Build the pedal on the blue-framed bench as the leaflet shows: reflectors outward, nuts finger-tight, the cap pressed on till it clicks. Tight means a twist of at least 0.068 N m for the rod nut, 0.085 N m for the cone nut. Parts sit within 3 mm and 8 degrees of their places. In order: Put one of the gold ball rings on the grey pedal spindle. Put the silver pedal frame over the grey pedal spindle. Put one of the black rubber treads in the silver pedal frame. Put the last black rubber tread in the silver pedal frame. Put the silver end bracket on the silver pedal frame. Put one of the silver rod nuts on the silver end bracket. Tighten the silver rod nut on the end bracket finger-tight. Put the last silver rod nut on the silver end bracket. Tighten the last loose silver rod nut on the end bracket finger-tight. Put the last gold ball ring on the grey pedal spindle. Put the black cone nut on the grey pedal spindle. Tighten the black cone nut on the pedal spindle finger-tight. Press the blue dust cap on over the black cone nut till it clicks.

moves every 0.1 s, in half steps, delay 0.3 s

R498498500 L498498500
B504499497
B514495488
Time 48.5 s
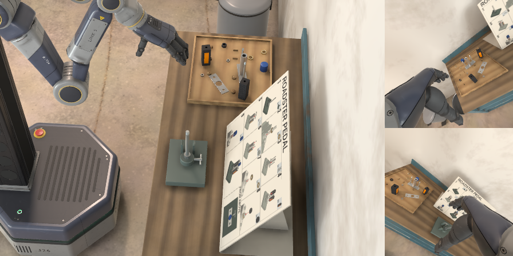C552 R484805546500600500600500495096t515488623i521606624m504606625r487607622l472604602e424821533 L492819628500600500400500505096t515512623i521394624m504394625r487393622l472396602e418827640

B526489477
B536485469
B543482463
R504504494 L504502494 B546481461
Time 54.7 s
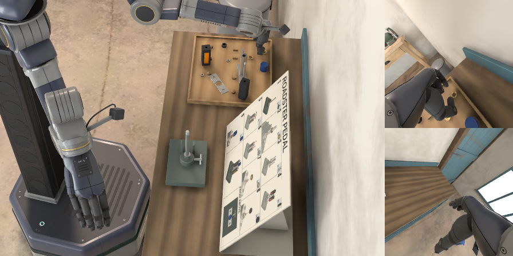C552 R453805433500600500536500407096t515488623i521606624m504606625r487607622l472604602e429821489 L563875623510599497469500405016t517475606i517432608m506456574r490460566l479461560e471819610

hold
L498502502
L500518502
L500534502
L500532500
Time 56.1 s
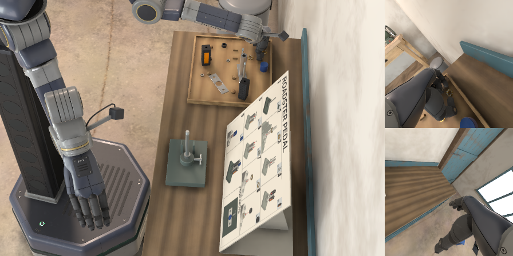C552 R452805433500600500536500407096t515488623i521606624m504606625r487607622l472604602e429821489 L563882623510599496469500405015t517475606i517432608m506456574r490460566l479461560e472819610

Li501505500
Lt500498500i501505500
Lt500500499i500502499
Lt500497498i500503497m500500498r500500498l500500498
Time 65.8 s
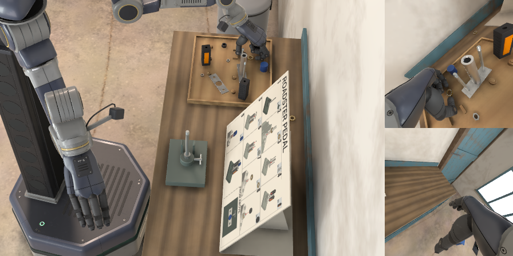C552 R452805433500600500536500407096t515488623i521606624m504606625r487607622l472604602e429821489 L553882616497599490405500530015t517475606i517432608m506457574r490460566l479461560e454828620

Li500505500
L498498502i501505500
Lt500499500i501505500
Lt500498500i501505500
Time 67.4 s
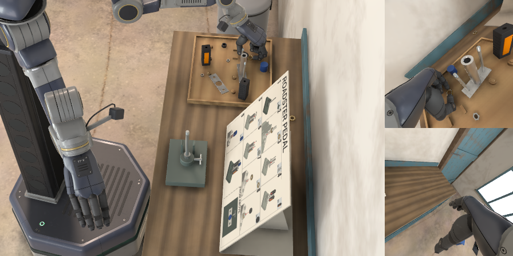C552 R452805433500600500536500407096t515488623i521606624m504606625r487607622l472604602e429821489 L553882616497599490405500530005t518469607i518440609m506457568r490460560l479460555e454828620

L498488502i501506497m500499498
Lr499499499
hold
L500494502
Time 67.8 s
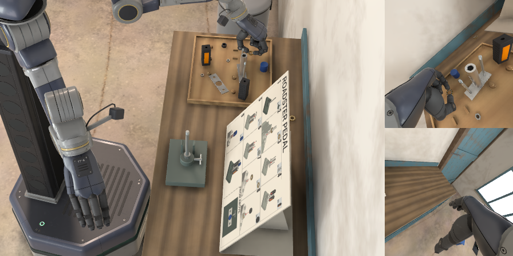C552 R452805433500600500536500407096t515488623i521606624m504606625r487607622l472604602e429821489 L552876616497599490405500530005t518469607i518440609m507457564r490459558l479459552e454828620

L500464500
L498432498
L491414488500502500500
L484410473i501507497r500499499
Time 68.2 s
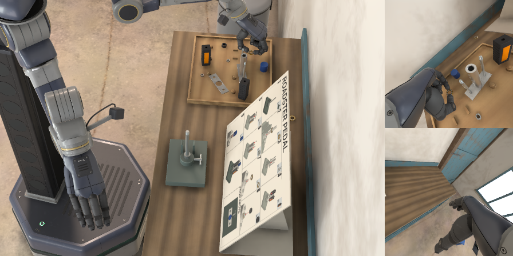C552 R452805433500600500536500407096t515488623i521606624m504606625r487607622l472604602e429821489 L553874616497599490405500530006t518469607i518440609m506456563r490458557l478459552e454828620

L473426447502502500500t500494497i501508496m500499500
L462448424t500493496r500499499
L455468412502502502500t500492496i502509495
L455478408t500491495i502510494m500500499
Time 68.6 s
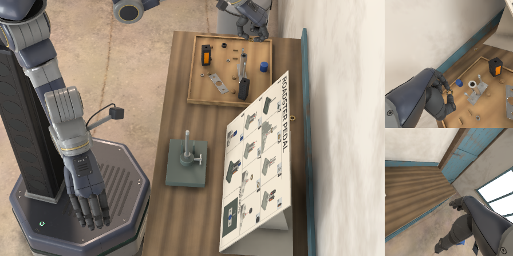C552 R452805433500600500536500407096t515488623i521606624m504606625r487607622l472604602e429821489 L550854610497600491405500531006t518469607i518440609m506455563r490458557l478459551e454828619

L455482406500504500500t500490495i502511494
L453484406
L453486406500504500500
L453484406502504500500
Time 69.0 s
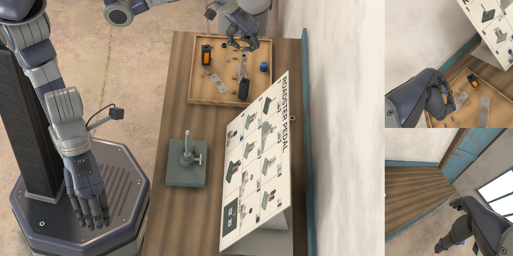C552 R452805433500600500536500407096t515488623i521606624m504606625r487607622l472604602e429821489 L540848589497600492406500533006t518469607i518440609m506455563r490457556l478459551e448829617

L453484406
L455484408500502500500
L455482408500502500500
L453484408502502500500
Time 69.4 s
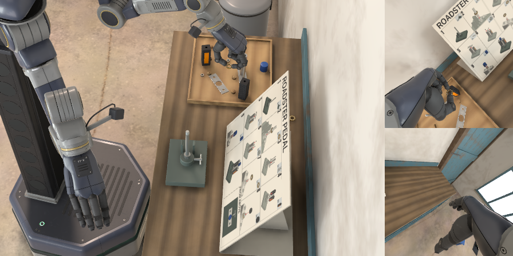C552 R452805433500600500536500407096t515488623i521606624m504606625r487607622l472604602e429821489 L531846570497600493406499535006t517469607i518440609m506455562r490457556l478459551e446830616

L453484406502504500500
L455484406
L455484408500502498500
L453484408500504498500
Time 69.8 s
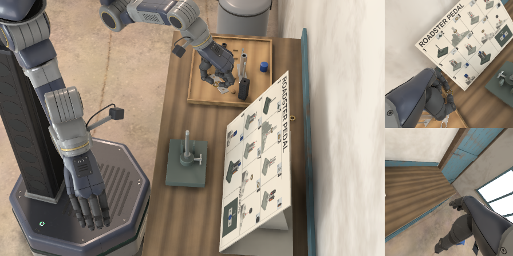C552 R452805433500600500536500407096t515488623i521606624m504606625r487607622l472604602e429821489 L519842547497600495407499537006t517469607i518440609m506455562r490457556l478459551e450828610

L453482408500504500500t500491495l500499499
L455484410502502500500t500492496i502509495r500499499
L462492424t500491495i502510494
L471502444500502500500t500492496i502509495
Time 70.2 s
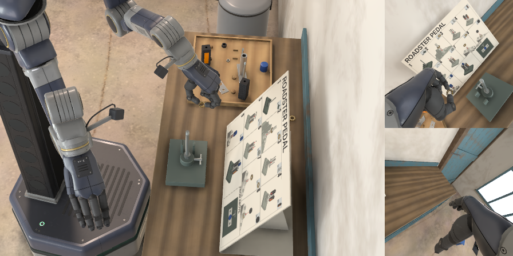C552 R452805433500600500536500407096t515488623i521606624m504606625r487607622l472604602e429821489 L511839528498600496408499539006t517469607i518440609m506455562r490457556l478459551e454826603

L480518467t500493496
L489528487t500496497i501506497
L496522498l500501501
Lm500500501r500500501
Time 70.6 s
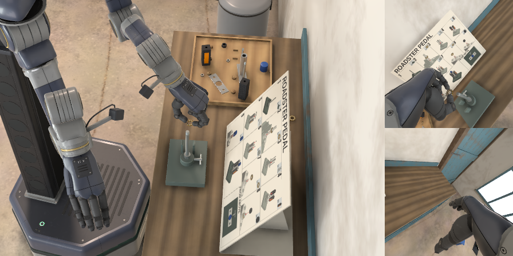C552 R452805433500600500536500407096t515488623i521606624m504606625r487607622l472604602e429821489 L503839512497600497408499540006t517469607i518440609m506455562r490457556l478458550e457821592

hold
hold
hold
hold
hold
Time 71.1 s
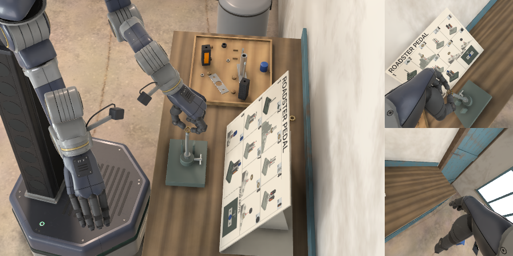C552 R452805433500600500536500407096t515488623i521606624m504606625r487607622l472604602e429821489 L502842511497600497408499540006t518469607i518440609m506455563r490457557l478459551e456821593

L498498504
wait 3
L498500502496500502500
L498502502492500504500
L496504502492500504500
L496506502
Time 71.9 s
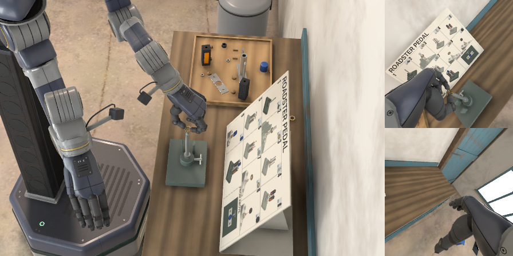C552 R452805433500600500536500407096t515488623i521606624m504606625r487607622l472604602e429821489 L502842511497600497408499540006t518469607i518440609m506455563r490457557l478459551e456821593

L498508502498500500500
L498512502
L498512502
L498510502
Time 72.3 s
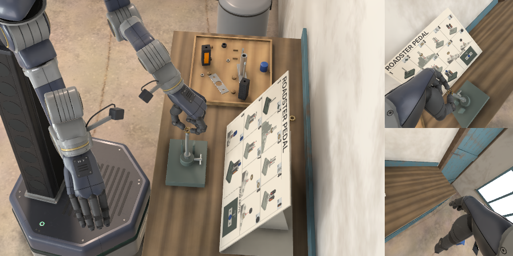C552 R452805433500600500536500407096t515488623i521606624m504606625r487607622l472604602e429821489 L502844511495600492408498540006t518469607i518440609m506455563r490457557l478459551e455823595

hold
hold
hold
L500510504488500505500
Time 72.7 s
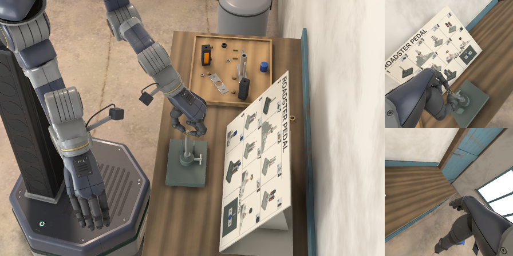C552 R452805433500600500536500407096t515488623i521606624m504606625r487607622l472604602e429821489 L502846511495600492408498540006t518469607i518440609m506455563r490457557l478459551e455823595

L500522506478500507500
R498498504 L500530506472500510500
L500536506470500510500
L498548504476500507500
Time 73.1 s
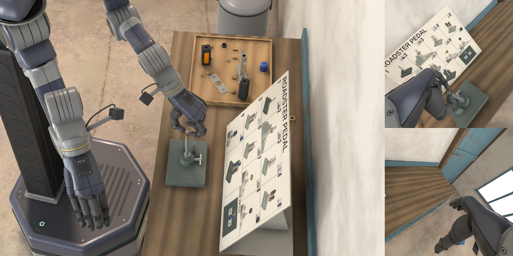C552 R452805433500600500536500407096t515488623i521606624m504606625r487607622l472604602e429821489 L502847511493599488408498540006t518469607i518440609m506455563r490457557l478459551e454824597

L500556504484498505500t499495497i501507496
L498560504490498503500t499494497i502508496
L498556502496500502500t499495497r500500499
L500542502t499496498i501507497
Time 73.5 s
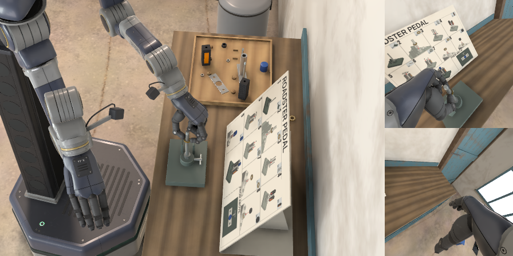C552 R452805433500600500536500407096t515488623i521606624m504606625r487607622l472604602e429821489 L502856511487594469408500540006t518468607i518440609m506455563r490457557l478459551e448828605

L500526502t500495497i501507496
L498514502500500498500t500496498i501506497
hold
Ll501500500
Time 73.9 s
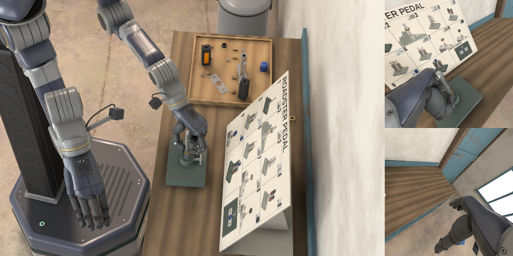C552 R452805433500600500536500407096t515488623i521606624m504606625r487607622l472604602e429821489 L502869511485593466408500540006t517469607i518440609m506455563r490457556l478459551e446828608

Lr500500501
Lt500497498i500505498
Lt500499499i500502499r499500500l499500500
Lt500501500i500499500r500500499
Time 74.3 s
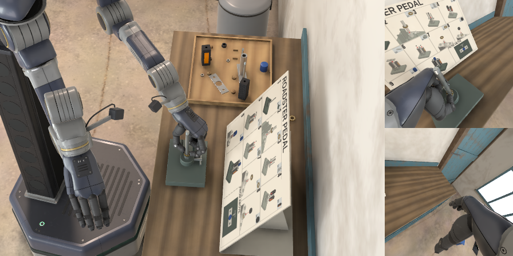C552 R452805433500600500536500407096t515488623i521606624m504606625r487607622l472604602e429821489 L502870511486593466408500540006t517468607i519440609m506455563r490457556l478459551e446829608

Lt500503500i500498500
Lt500504501i500496500
Lt500508500i499491500m500501504r500502502l501500501
Lt500505499i499492499m500500506r500501504l502502505
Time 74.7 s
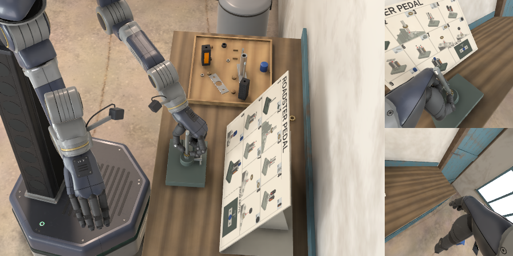C552 R452805433500600500536500407096t515488623i521606624m504606625r487607622l472604602e429821489 L502870511485593466408500540007t517469607i518439609m506455563r490457556l477459551e446829608

Li499495499m500500506r500503505l501501503
Lm500500506r500501506l501501505
Lm500501505l501501504
L500494504r500499503l501501504
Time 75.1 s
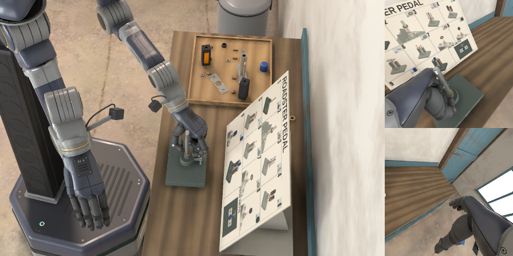C552 R452805433500600500536500407096t515488623i521606624m504606625r487607622l472604602e429821489 L502870511485593466408500540017t517476607i517431609m506456567r490458558l478459553e446829608

L503476514r500500502l500500502
L507456524r500500502
L512442531
L512434533
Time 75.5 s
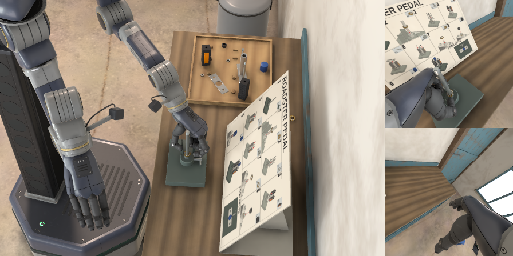C552 R452805433500600500536500407096t515488623i521606624m504606625r487607622l472604602e429821489 L502869511485593466408500540018t517476606i517430608m506456574r490459564l479461559e446829608

L507438524
L503452510
L500472502
hold
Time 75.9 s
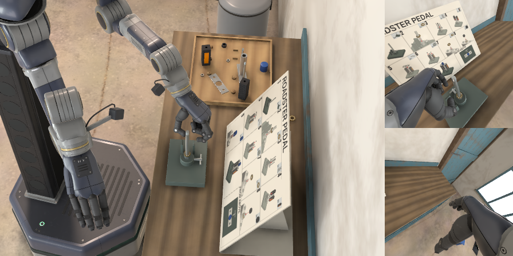C552 R452805433500600500536500407096t515488623i521606624m504606625r487607622l472604602e429821489 L505857517486593466408501540018t517476606i517430608m506456574r490459566l478461559e446829610

hold
hold
hold
Lt501502504i500497506m500500505
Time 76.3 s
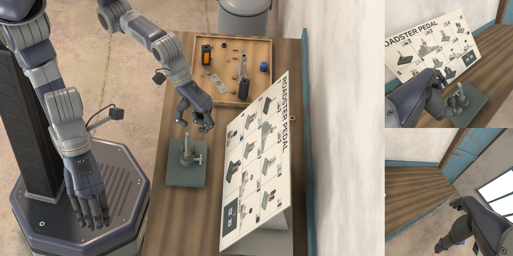C552 R452805433500600500536500407096t515488623i521606624m504606625r487607622l472604602e429821489 L505851518485593466408500540018t517476606i517430608m506456574r490459566l478461559e447829609

Lt501511514i501486515m499495523
Lt501524517i503473516m499472544
Lt499530512i506471509m500448543
Lt500525503i505483502m501445526
Lt498513499i504493499m502463507
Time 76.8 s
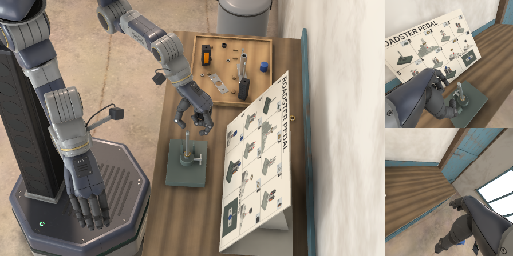C552 R452805433500600500536500407096t515488623i521606624m504606625r487607622l472604602e429821489 L505851518485593466408500540040t518488620i518414623m505451600r490459566l478461559e447829609

Li502497499m501484500
hold
hold
hold
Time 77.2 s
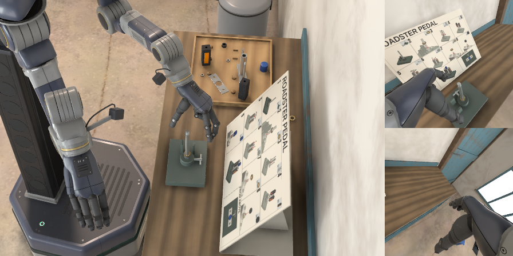C552 R452805433500600500536500407096t515488623i521606624m504606625r487607622l472604602e429821489 L505851518485593466408500540096t516511623i523396625m506396626r490459566l478461559e447829609

L512498529504494500500t500495501i500504501m500502500
L527498561508490500500t500486501i500513501m500510500
L536500578510488499500t500485501i500515501m500512500
L541498586512486497500t499488500i500512500m500512500
L541498592512486497500t499488500i500511500m500512500
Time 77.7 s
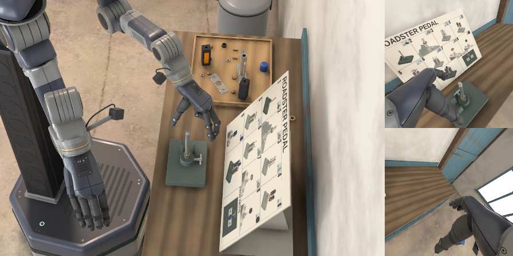C552 R452805433500600500536500407096t515488623i521606624m504606625r487607622l472604602e429821489 L507851522487594468407500537096t516509624i524397625m506395625r490459566l478461559e446829610

L543500592512484497500t500487500i500512500m500512500
L543500590512484497500t500486500i500512500m500512500
L543498590512486497500t500489500i500512500m500512500
L543500590514486499500t500497500i500505500m500511500
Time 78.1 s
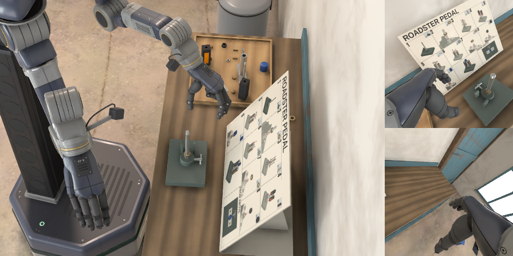C552 R452805433500600500536500407096t515488623i521606624m504606625r487607622l472604602e429821489 L517851541491596474404498527063t515491624i524415626m506412625r490459566l478461559e443830614

L541500590514484499500t500498500i500504500m500505500
L541498590512484497500t500501500m500501500
L543500590512486497500t500495499i500504499m500501499r500500499
L543500590514486497500t500498500i500501500m500502500r500500501
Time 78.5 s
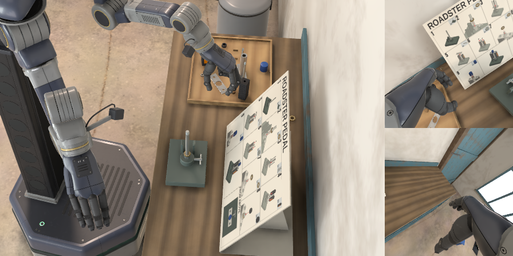C552 R452805433500600500536500407096t515488623i521606624m504606625r487607622l472604602e429821489 L527851561495598483401497515039t515480625i524427626m506426625r490459566l478461559e443830615

L543500590514484497500t500495499i500503499m500503499r500501500
L543502590512484497500t500500501i500499500m500501500r500500501
L541506584512486497500t500501500
L527520563508490498500
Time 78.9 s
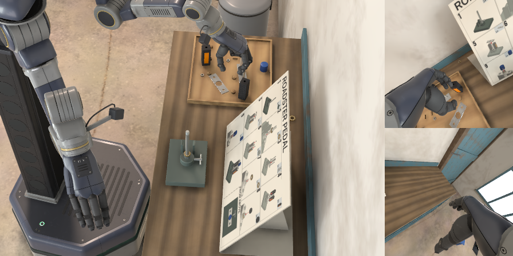C552 R452805433500600500536500407096t515488623i521606624m504606625r487607622l472604602e429821489 L537851582498600492400498503034t515477624i524429625m506428625r490460566l478461559e445830616

L516532535504494498500
L505524516
hold
hold
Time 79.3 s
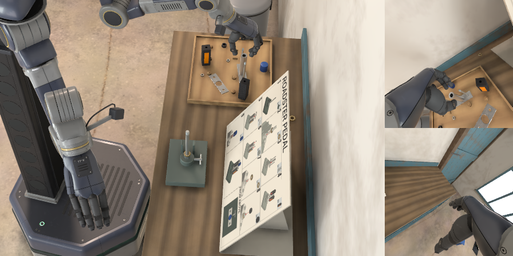C552 R452805433500600500536500407096t515488623i521606624m504606625r487607622l472604602e429821489 L544855598500600499400500494034t515478624i524429625m506429625r490460566l478461559e447829616

hold
hold
hold
L498500500
hold
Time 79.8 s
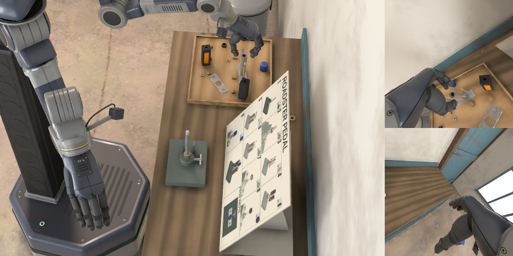C552 R452805433500600500536500407096t515488623i521606624m504606625r487607622l472604602e429821489 L545857598500600500400500494034t515478624i524429625m506429625r490460566l478461559e446830616

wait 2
L500508502
L500518502502500500500
L498520502
L498516500
hold
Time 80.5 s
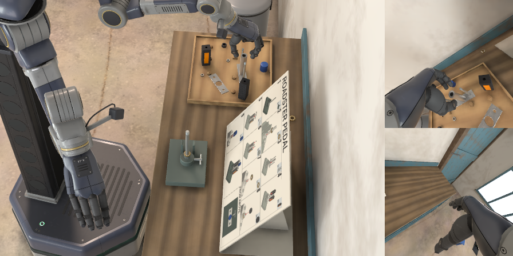C552 R452805433500600500536500407096t515488623i521606624m504606625r487607622l472604602e429821489 L545858598500600500400500494034t515478624i524429625m506429625r490460566l478461559e446830616

L498502502
hold
hold
Lt500496500i500503500m500503500
